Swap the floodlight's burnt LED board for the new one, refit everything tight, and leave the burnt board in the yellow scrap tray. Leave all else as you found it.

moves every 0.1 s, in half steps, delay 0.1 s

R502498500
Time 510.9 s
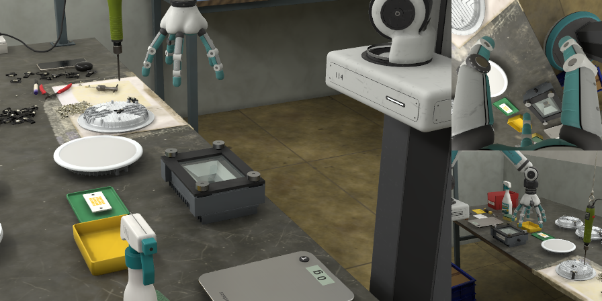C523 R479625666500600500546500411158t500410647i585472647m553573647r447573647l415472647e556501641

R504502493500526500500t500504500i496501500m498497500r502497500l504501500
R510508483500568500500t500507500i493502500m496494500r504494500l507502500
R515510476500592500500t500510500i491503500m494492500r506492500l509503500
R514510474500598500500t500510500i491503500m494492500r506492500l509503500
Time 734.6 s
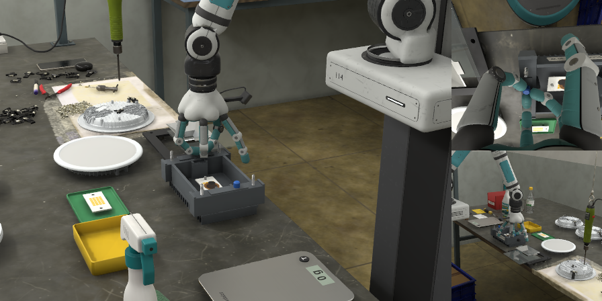C523 R490661625500600500445500417012t500486632i589471645m508511632r492511632l411471645e540509627

Ri511497494m501502501l489497494
R500496502t500500501i516495491r499500501l487496492
R502486501t500500501i516495490l487496492
R502472500i512496491r500500501l488496492
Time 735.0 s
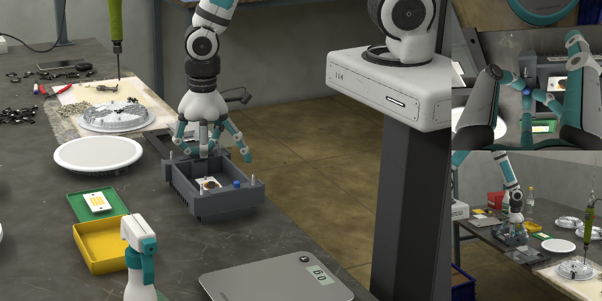C523 R490661625500600500445500417019t500482632i594470643m510514632r490514632l406470643e540509627

R502458500i509497492l491497494
R502452500500496500500i507498494l492497494
R501460494500476500500l494498495
R502474483500454500500
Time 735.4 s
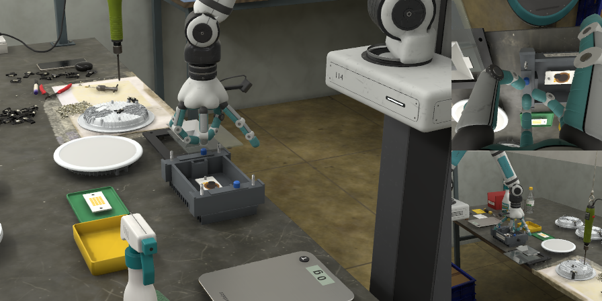C523 R490654625500600500445500416019t500482633i609465632m510514632r490514633l392465634e546505628

R503484468500434500500
R504492458500422500500
R504500456500420500500
R505504460500424500500
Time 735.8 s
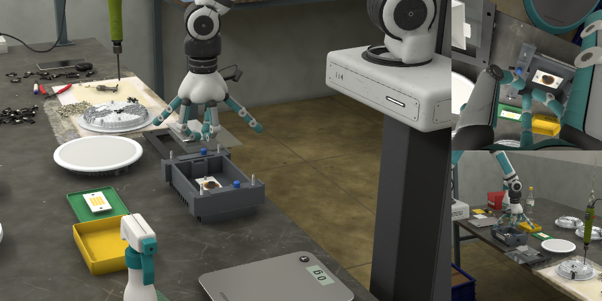C523 R490649619500600500489500401019t500482633i612464629m510514632r490514633l388463630e549503625

R504510472500438500500
R502514483500454500500
R501508494498476500500
hold
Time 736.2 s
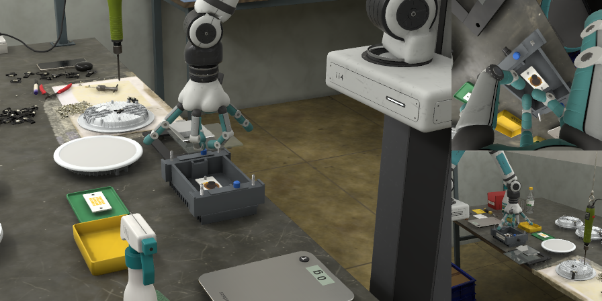C523 R491651612500600501536501407019t500482633i612464629m510514632r490514633l388463630e548505622

R503498503500500500500
hold
hold
Rt500502506i498500500m494491501r506491501l497499497
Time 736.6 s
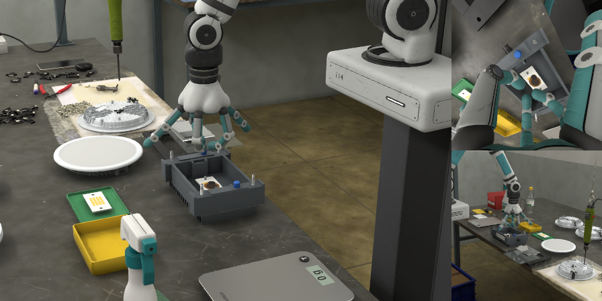C523 R491652612500600500539500408019t500482633i612464629m510514632r490514633l388463630e548505622

Rt500515506i489503508m511514509r489515509l506502505
Rt500521497i477507515m513518510r487518510l519506514
Rt500528482i477508514m513519509r487519509l519506514
Rt500528473i476508512m512517506r488517506l524508514
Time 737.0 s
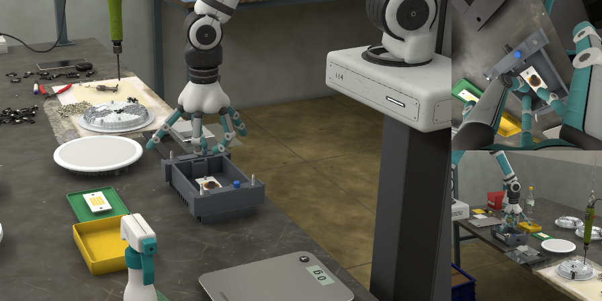C523 R491652612500600500539500408026t500499635i598468640m518525641r481526642l398467638e548505622

Rt500522476i475508509m509512504l525508511
Ri474508507r494508502l525508509
Rt500505494i474508504m503504501l526509507
Ri474509502l526509504
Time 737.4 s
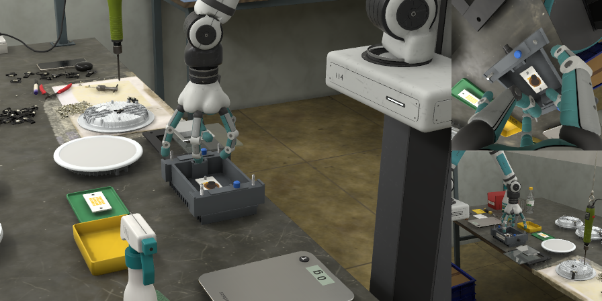C523 R491652612500600500539500408064t500525608i568478651m528539646r472539647l426476651e548505622

Ri474509499l526509502
Ri475508497l526508499
Ri477507495l521506497
Rl516505496
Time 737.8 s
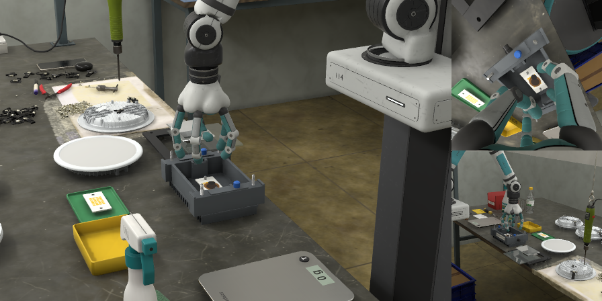C523 R491652612500600500539500408066t500526607i537488650m529539646r471540647l457486654e548505622

Rl511504496
Rl509503495
hold
hold
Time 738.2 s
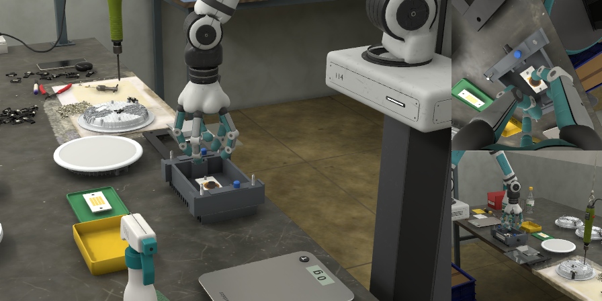C523 R491652612500600500539500408066t500526607i526491647m529539646r471540647l471491649e548505622

hold
R500510500t500500499
R500522500
R500528500
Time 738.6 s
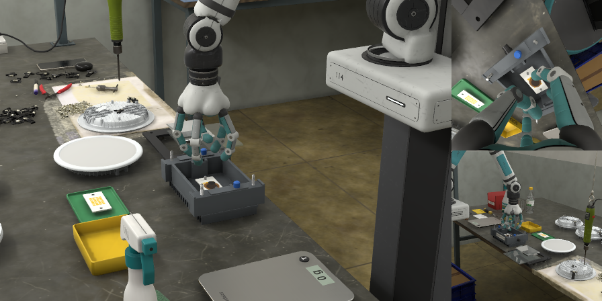C523 R491653612500600500539500408066t500526607i526491647m529539646r471540647l474492647e547505621

R500532502t500500501
R502540501
R500544502
R502538501
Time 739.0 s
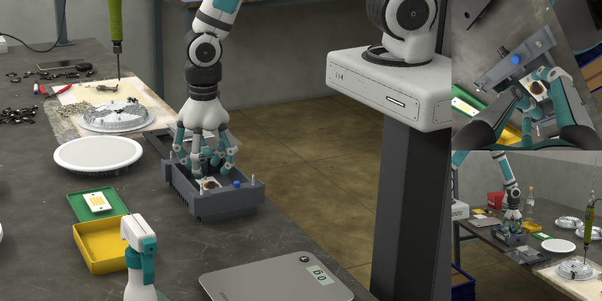C523 R491662611500600500539500408067t500526607i526491647m529539646r471540647l474492647e541509620

R502526501
R502512501
hold
hold
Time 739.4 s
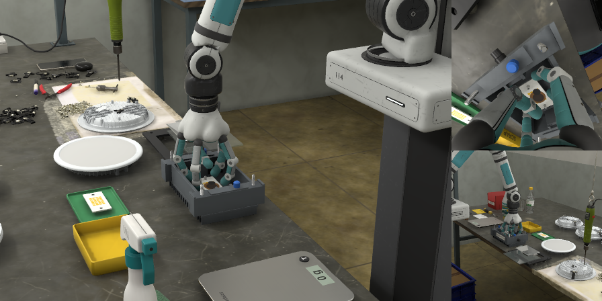C523 R491667612500600500539500408067t500526607i526491647m529539646r471540647l474492647e536513619

hold
Rm494492501r506492500
Rm496494502r505493501
Rm495494501r505493501
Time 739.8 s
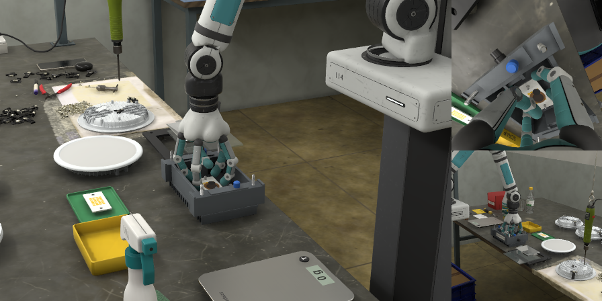C523 R491667612500600500539500408064t500526607i526491647m528538647r472538647l474492647e536513619

Rm495493500r505494501
R500500502m494493500r505494501
Rm493493500r506493500
Rm491493499r507493499
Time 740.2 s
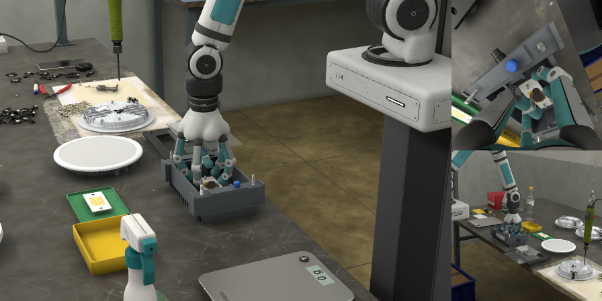C523 R491666611500600500539500408055t500526607i526491647m525532648r475532649l474492647e536513620

R500502502500502500500m491494499r507495499
Rm492495498r506497499
hold
hold
R499490504
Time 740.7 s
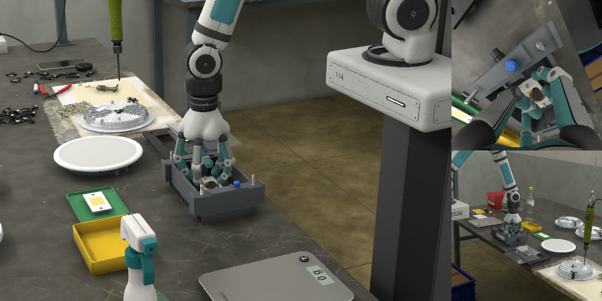C523 R491666611500600500539500408052t500526607i526491647m524529649r476530649l474492647e536513620

R499478502
R500460502
R500442502
R500428502
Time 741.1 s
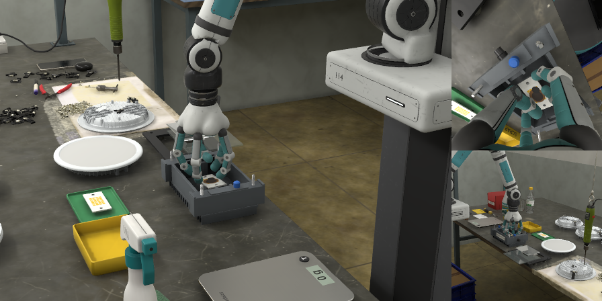C523 R491662611500600500539500408051t500526607i526491647m523529649r476529649l474492647e540510620

R500424500
R494442493
R486468483
R474486469
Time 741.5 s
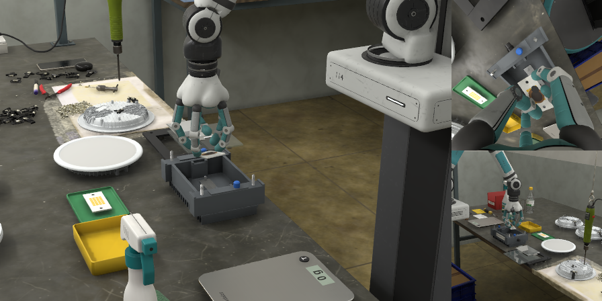C523 R490647611500600500538500408050t500526607i526491647m522527649r476529649l474492647e550503622

R465492457
R451494444
R445496433
R441498428498498500500
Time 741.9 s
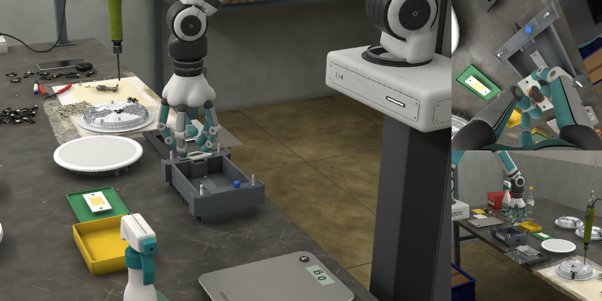C523 R482645601500600500539500408050t500526607i526491647m522527649r476529649l474492647e547506618

R439498426
R437498427
R439498426
R439498428
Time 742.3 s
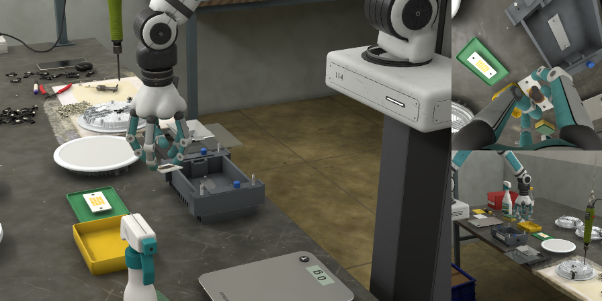C523 R468645585500600500539500408050t500526607i526491647m522527649r476529649l474492647e539513610

R439500428
R440506430
R443512434
R454526445
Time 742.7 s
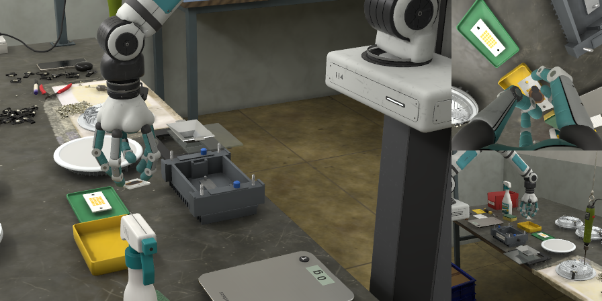C523 R455646568500600500539500408050t500526607i526491647m522527649r476529649l474492647e530523602

R466538461
R479544474
R488542486
R495534495
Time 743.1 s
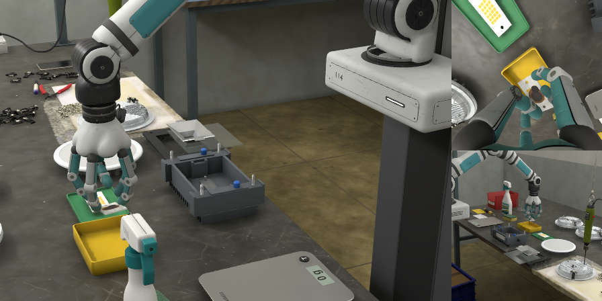C523 R447654558500600500539500408050t500526607i526491647m522527649r476529649l474492647e524535596

R498526500
R500512502
hold
hold
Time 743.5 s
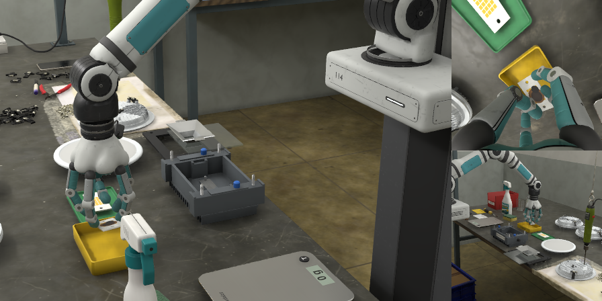C523 R446660557500600500539500408050t500526607i526491647m522527649r476529649l474492647e522539595

R500498502500498500500
hold
R502498501500500500500
hold
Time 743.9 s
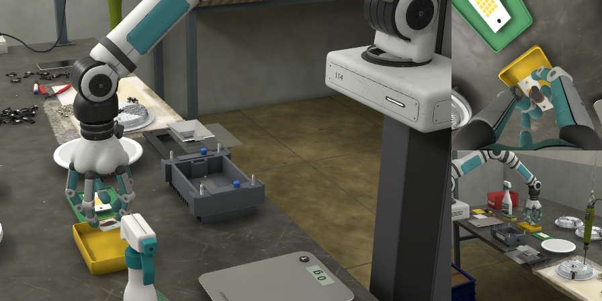C523 R446660557500600500540500408050t500526607i526491647m522527649r476529649l474492647e521539595

hold
hold
hold
R501520506
R504540507
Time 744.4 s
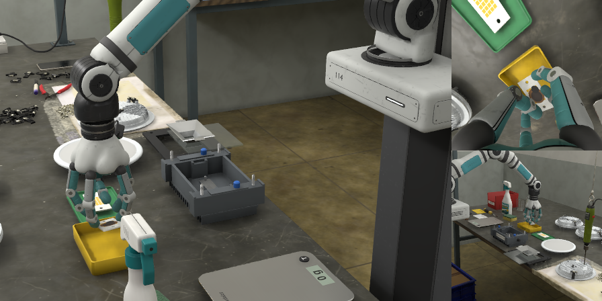C523 R446660557500600500540500408050t500526607i526491647m522527649r476529650l474492647e522539595

R503544505
R502536501
R500528502
R500520502
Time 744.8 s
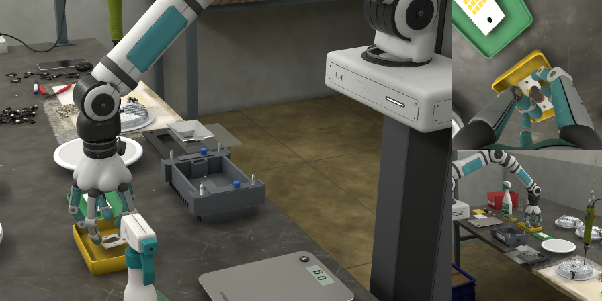C523 R446669558500600500540500408050t500526607i526491647m522527649r476529649l474492647e519544594

R500508502
hold
hold
hold
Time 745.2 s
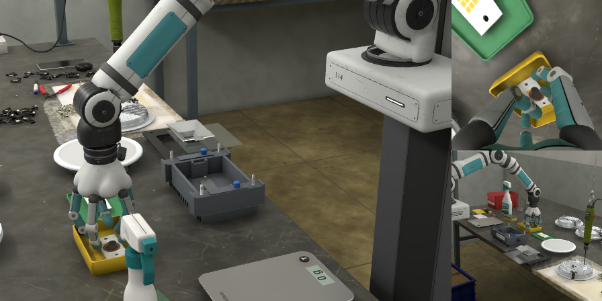C523 R446672558500600500540500408050t500526607i526491647m523527648r476529649l474492647e519546594

hold
R501498504
hold
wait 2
Rm506508500r494509500
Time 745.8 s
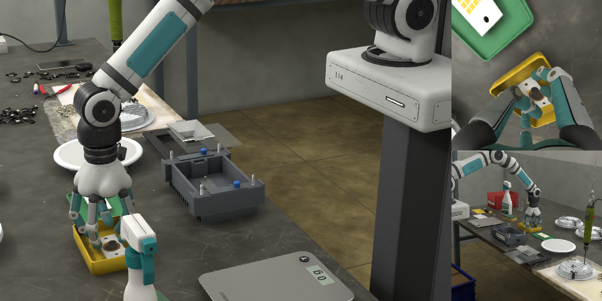C523 R446672558500600500540500408050t500526607i526491647m523527648r476529649l474492647e519546594

Rm505507500r494508500
Rm505507499r493508500
Rm504507499r497506499
Rm503506499r500503498
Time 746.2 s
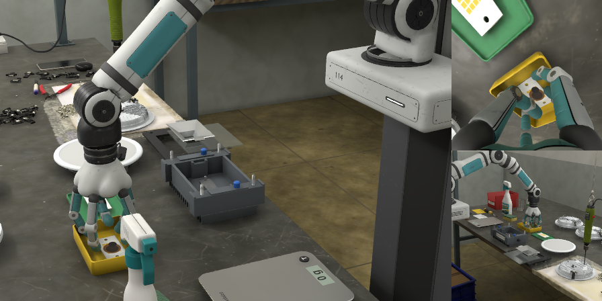C523 R446671558500600500540500408061t500526607i526491647m527533648r470536650l474492647e519546594

Rm502505499
Rr501501498
Rm500501499r501501499
hold
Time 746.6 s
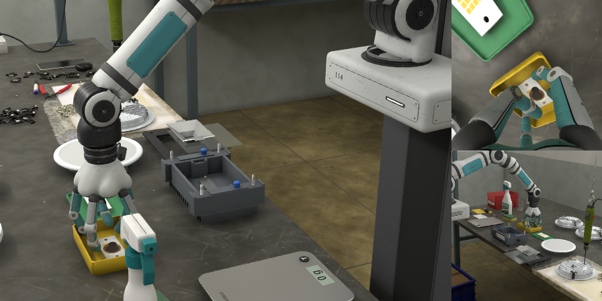C523 R446671558500600500540500408066t500526607i526491647m529539647r470539648l474492647e519546594

hold
R500486502
R500474502
R502464501
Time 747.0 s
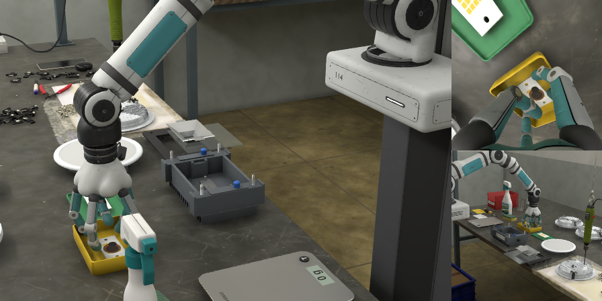C523 R446671558500600500540500408067t500526607i526491647m529539646r471540647l474492647e519545594

R501460504
R498466511
R494476524
R489486540
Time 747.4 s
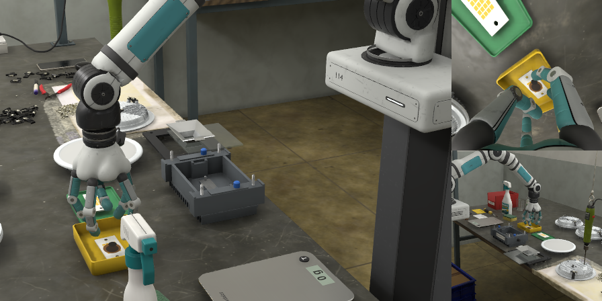C523 R446664559500600500540500408067t500526607i526491647m529539646r471540647l474492647e521541595

R483490556
R477492574
R474496587
R473498591
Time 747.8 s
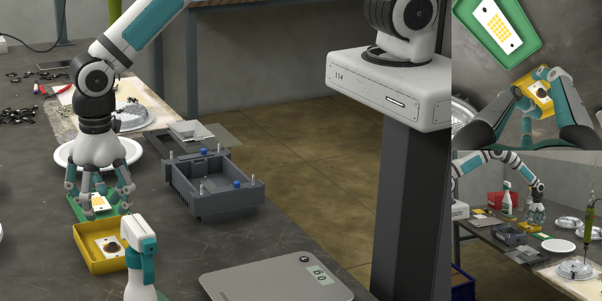C523 R442661571500600500540500408067t500526607i526491647m529539646r471540647l474492647e519539601

R474498589
R476498580
R478500571
R482502560
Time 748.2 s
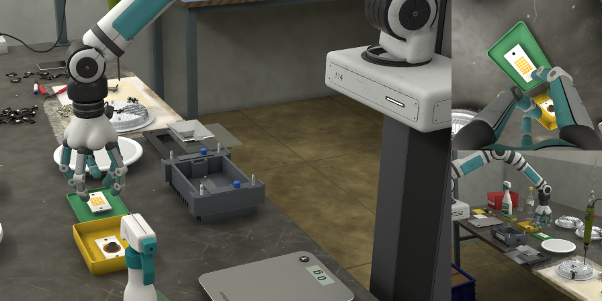C523 R436661589500600500540500408067t500526607i526491647m529539646r471540647l474492647e516539610

R486502551
R491504537
R494506524
R497504513
